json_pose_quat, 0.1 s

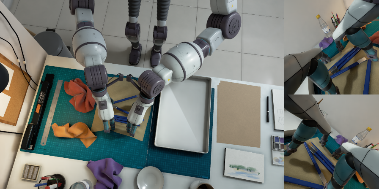R 743 -94 29, 1 0 -100, 97 24 0, 119, tips 21 -14 151, 30 124 155, 5 130 154. L 742 32 31, 0 0 -100, -97 25 0, 119, tips 21 14 152, 30 -128 154, 6 -131 155. Base. Camera 924 78 1038, -29 -3 -96, -14 99 1
{"right": {"position": [0.743, -0.094, 0.029], "rotation": [0.004, 0.617, 0.787, 0.000], "gripper": 0.119, "thumb": [0.021, -0.014, 0.151], "index": [0.030, 0.124, 0.155], "middle": [0.005, 0.130, 0.154]}, "left": {"position": [0.742, 0.032, 0.031], "rotation": [0.000, 0.613, -0.790, -0.003], "gripper": 0.119, "thumb": [0.021, 0.014, 0.152], "index": [0.030, -0.128, 0.154], "middle": [0.006, -0.131, 0.155]}, "base": [0.000, 0.000, 0.000]}

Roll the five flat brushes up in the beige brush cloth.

{"right": {"position": [0.742, -0.095, 0.029], "gripper": 0.117, "thumb": [0.021, -0.010, 0.153], "index": [0.030, 0.127, 0.154], "middle": [0.005, 0.128, 0.154]}, "left": {"position": [0.740, 0.032, 0.031], "gripper": 0.117, "thumb": [0.021, 0.011, 0.153], "index": [0.030, -0.127, 0.154], "middle": [0.006, -0.128, 0.154]}}
